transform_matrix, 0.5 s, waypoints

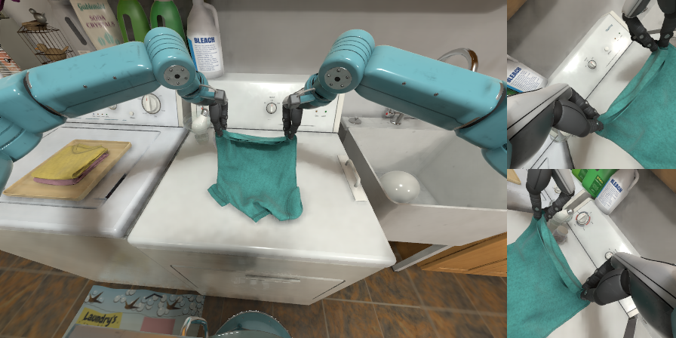R 567 -62 1083, 0 0 -100, 93 38 0, 0, tips 16 38 125, 21 51 126, 8 52 126. L 567 137 1082, -1 0 -100, -98 21 1, 0, tips 17 -37 125, 22 -52 126, 6 -43 123. Base. Camera 151 7 1356, 69 6 -72, 8 -100 0
right matrix: -0.379 0.925 -0.002 0.567 0.925 0.379 0.002 -0.062 0.003 -0.001 -1.000 1.083; gripper: 0.000; thumb: 0.016 0.038 0.125; index: 0.021 0.051 0.126; middle: 0.008 0.052 0.126
left matrix: -0.208 -0.978 -0.007 0.567 -0.978 0.208 0.002 0.137 -0.001 0.007 -1.000 1.082; gripper: 0.000; thumb: 0.017 -0.037 0.125; index: 0.022 -0.052 0.126; middle: 0.006 -0.043 0.123
base: 0.000 0.000 0.000

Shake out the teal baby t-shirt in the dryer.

right matrix: -0.380 0.925 0.001 0.613 0.925 0.380 0.003 -0.077 0.002 0.002 -1.000 1.031; thumb: 0.019 0.075 0.106; index: 0.019 0.027 0.113; middle: 0.005 0.040 0.119
left matrix: -0.207 -0.978 -0.003 0.612 -0.978 0.207 0.001 0.122 0.000 0.003 -1.000 1.032; thumb: 0.019 -0.074 0.107; index: 0.018 -0.026 0.113; middle: 0.005 -0.037 0.119
